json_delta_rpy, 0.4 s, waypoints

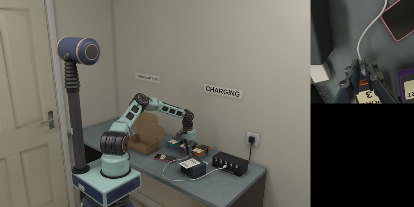R 681 46 63, 11 1 -99, -1 100 1, 11. Base. Camera -721 -988 938, 69 66 -29, 69 -73 -1

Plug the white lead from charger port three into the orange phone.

{"arm": {"position": {"x": 0.0, "y": -1.0, "z": -9.0}, "rotation": {"roll": -0.1, "pitch": -0.3, "yaw": -0.4}, "grip": 0.00}, "base": {"forward": 0.2, "left": -0.1, "turn_left": 0.0}}
